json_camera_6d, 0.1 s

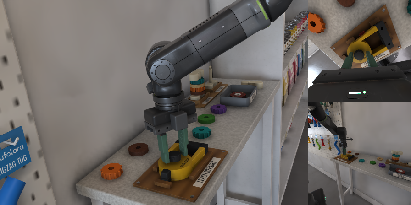R 48 120 728, 11 94 33, 86 -26 43, 40. Base. Camera 416, -11 -94 -34
{"arm": {"position": [0.048, 0.120, 0.728], "rotation": [-0.492, -0.237, 0.838, 0.863, -0.259, 0.434], "gripper": 0.040}, "base": [0.000, 0.000, 0.000]}

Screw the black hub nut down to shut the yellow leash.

{"arm": {"position": [0.048, 0.120, 0.728], "rotation": [-0.825, -0.097, 0.557, 0.553, -0.341, 0.760], "gripper": 0.040}, "base": [0.000, 0.000, 0.000]}
